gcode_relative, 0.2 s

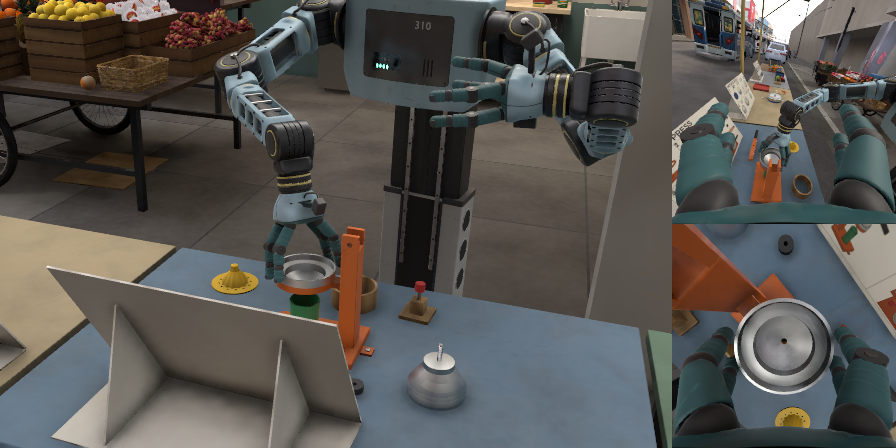R 554 13 153, 13 23 -96, 86 -51 0, 106, tips 19 -61 132, 19 61 132, -19 60 132, -19 -60 132. L 547 245 494, 10 -99 -7, -97 -12 19, 112, tips 19 66 131, 19 -66 131, -19 -66 131, -19 66 131. Base. Camera 1520 564 719, -82 -42 -40, -47 88 3

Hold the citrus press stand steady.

T1 G91 G1 X0.0 Y0.0 Z0.0 A0.0 B0.0 C0.0 S111.7
T1 M100 (thumb) -0.5 -1.1 0.0
T1 M100 (index) 0.0 0.3 -1.0
T1 M100 (middle) 0.0 1.7 -0.5
T1 M100 (ring) 0.0 -1.3 -1.0
